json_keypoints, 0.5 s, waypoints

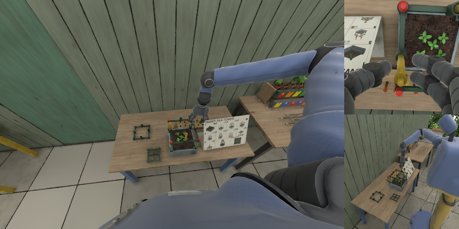R 593 -328 344, 1 0 -100, 14 99 0, 29, tips 0 -27 176, 15 25 178, -15 24 178. Base. Camera 132 -26 1037, 63 -15 -76, -23 -97 0
{"arm": {"points": [591.6, -327.7, 463.8, 589.3, -352.1, 343.8, 596.1, -304.0, 343.7], "thumb": [0.0, -26.6, 176.2], "index": [15.2, 24.7, 177.7], "middle": [-15.2, 24.4, 178.2]}, "base": [0.0, 0.0, 0.000]}

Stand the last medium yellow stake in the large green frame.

{"arm": {"points": [598.9, -327.9, 505.9, 599.4, -352.0, 385.8, 600.8, -303.4, 385.9], "thumb": [0.0, -27.1, 176.5], "index": [15.2, 23.9, 177.6], "middle": [-15.2, 24.4, 178.6]}, "base": [-0.1, -0.2, 0.000]}
